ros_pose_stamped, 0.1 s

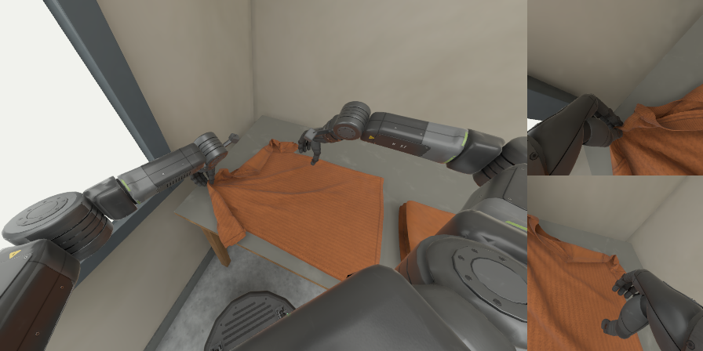R 449 -390 148, -1 0 -100, 100 -4 -1, 55, tips 15 12 124, 21 82 125, 4 82 125, -13 83 122, -28 85 110. L 557 -43 62, -9 -4 -99, -89 -44 10, 0, tips 14 -40 125, 22 -52 126, 4 -52 126, -12 -48 122, -28 -49 109. Base. Head -25 46. Camera 88 -38 575, 59 -29 -75, -42 -91 2
right_pose: {position: {x: 0.4489, y: -0.3903, z: 0.1477}, orientation: {x: -0.721, y: -0.693, z: 0.004, w: 0.001}}
right_gripper: {position: 0.0554}
right_thumb: {thumb_x: 0.0150, thumb_y: 0.0118, thumb_z: 0.1243}
right_index: {index_x: 0.0208, index_y: 0.0823, index_z: 0.1254}
right_middle: {middle_x: 0.0041, middle_y: 0.0822, middle_z: 0.1250}
right_ring: {ring_x: -0.0127, ring_y: 0.0830, ring_z: 0.1219}
right_little: {little_x: -0.0277, little_y: 0.0852, little_z: 0.1095}
left_pose: {position: {x: 0.5571, y: -0.0432, z: 0.0621}, orientation: {x: 0.849, y: -0.527, z: -0.028, w: 0.043}}
left_gripper: {position: 0.0000}
left_thumb: {thumb_x: 0.0139, thumb_y: -0.0398, thumb_z: 0.1251}
left_index: {index_x: 0.0225, index_y: -0.0522, index_z: 0.1263}
left_middle: {middle_x: 0.0038, middle_y: -0.0523, middle_z: 0.1260}
left_ring: {ring_x: -0.0124, ring_y: -0.0475, ring_z: 0.1219}
left_little: {little_x: -0.0276, little_y: -0.0491, little_z: 0.1092}
base: {forward: 0.0000, left: 0.0000, turn_left: 0.000}
head: {pan: -0.436, tilt: 0.804}

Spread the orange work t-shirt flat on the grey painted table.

right_pose: {position: {x: 0.4487, y: -0.3901, z: 0.1478}, orientation: {x: -0.721, y: -0.693, z: 0.003, w: 0.001}}
right_gripper: {position: 0.0558}
right_thumb: {thumb_x: 0.0153, thumb_y: 0.0115, thumb_z: 0.1242}
right_index: {index_x: 0.0208, index_y: 0.0827, index_z: 0.1254}
right_middle: {middle_x: 0.0041, middle_y: 0.0824, middle_z: 0.1247}
right_ring: {ring_x: -0.0128, ring_y: 0.0825, ring_z: 0.1219}
right_little: {little_x: -0.0278, little_y: 0.0859, little_z: 0.1095}
left_pose: {position: {x: 0.5531, y: -0.0474, z: 0.0629}, orientation: {x: 0.845, y: -0.531, z: -0.029, w: 0.047}}
left_gripper: {position: 0.0002}
left_thumb: {thumb_x: 0.0192, thumb_y: -0.0733, thumb_z: 0.1089}
left_index: {index_x: 0.0193, index_y: -0.0330, index_z: 0.1171}
left_middle: {middle_x: 0.0047, middle_y: -0.0424, middle_z: 0.1210}
left_ring: {ring_x: -0.0124, ring_y: -0.0478, ring_z: 0.1217}
left_little: {little_x: -0.0275, little_y: -0.0491, little_z: 0.1092}
base: {forward: 0.0036, left: -0.0007, turn_left: 0.009}
head: {pan: -0.438, tilt: 0.804}
